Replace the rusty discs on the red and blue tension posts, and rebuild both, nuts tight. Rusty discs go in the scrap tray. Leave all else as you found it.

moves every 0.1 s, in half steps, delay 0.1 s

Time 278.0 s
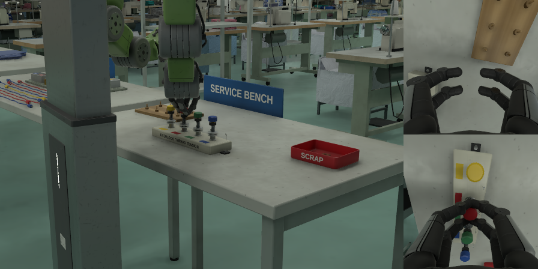C515 R485600696500600500565500576000t520492645i518507645m482506644r482492646e485563623 L479597755500600500559500581028t519522630i518478631m482478631r482522630e444552689

R497496497500402500500m500509502r500492501
R498498499500388500500t499499500i500502500m500503500r500497500
R499500498500386500500m500500501
R499498498500384500500m500499500r500501500
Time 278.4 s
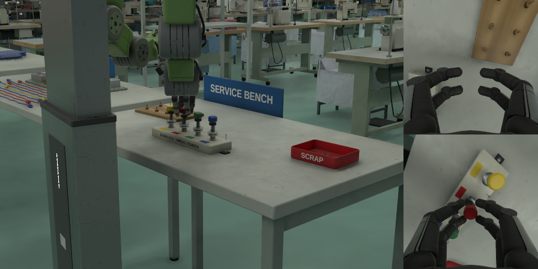C515 R485599696500600500512500599018t519483647i518517646m482517647r482483647e485562623 L479597755500600500559500581028t519522630i518478631m482478631r482522630e444552689

R499498498500384500500
R499498498500386500500
R499500496500386500500
R499500496500386500500
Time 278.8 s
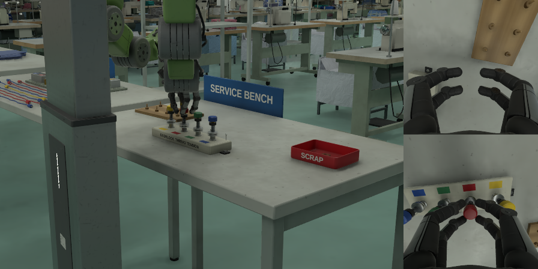C515 R485599696500600500427500569016t518484646i518516646m482516647r482484647e485559622 L479597755500600500559500581028t519522630i518478631m482478631r482522630e444552689

R499498498500386500500
R499498498500386500500
R499498498500386500500
R501500496500386500500
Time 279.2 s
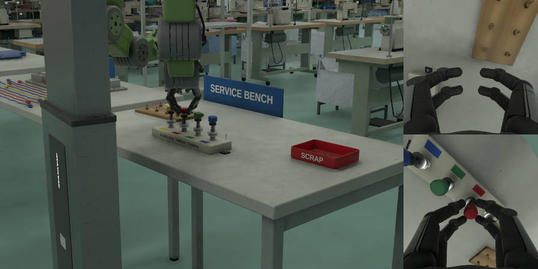C515 R485599696500600500400500493016t518484646i518516646m482516647r482484647e485556621 L479597755500600500559500581028t519522630i518478631m482478631r482522630e444552689

R499500496500386500500
R499500496502386499500
R499498498502384499500
R499498498500384500500
